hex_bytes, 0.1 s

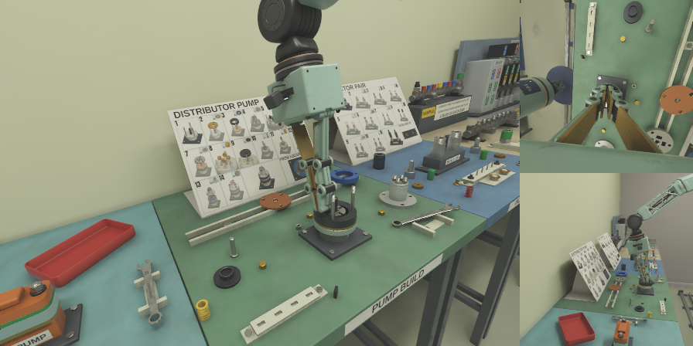R 101 245 442, 12 97 -22, -48 25 84, 3. Base. Camera 344, -3 37 93, 100 9 0

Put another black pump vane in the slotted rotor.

7FE8177FC800800800FFF800800800
